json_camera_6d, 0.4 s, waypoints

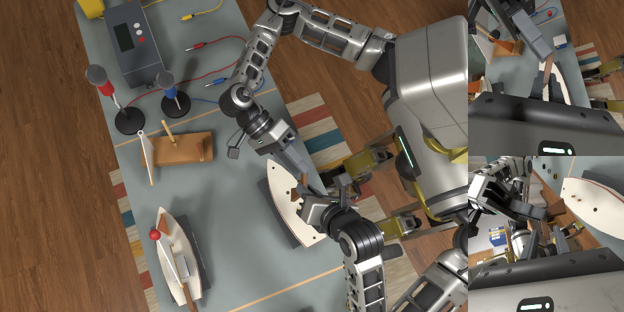R 146 29 867, 68 72 16, -38 16 91, 30. L 159 75 860, -31 -36 88, 92 12 37, 11. Base. Camera 1034, -5 -34 -94
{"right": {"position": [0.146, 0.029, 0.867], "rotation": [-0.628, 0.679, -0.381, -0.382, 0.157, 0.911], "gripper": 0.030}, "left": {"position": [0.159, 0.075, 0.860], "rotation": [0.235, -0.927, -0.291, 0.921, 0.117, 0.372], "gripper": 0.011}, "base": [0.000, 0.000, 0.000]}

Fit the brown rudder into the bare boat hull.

{"right": {"position": [0.117, -0.003, 0.860], "rotation": [-0.633, 0.669, -0.389, -0.398, 0.150, 0.905], "gripper": 0.030}, "left": {"position": [0.161, 0.081, 0.860], "rotation": [0.224, -0.931, -0.288, 0.924, 0.109, 0.368], "gripper": 0.000}, "base": [0.000, 0.000, 0.000]}
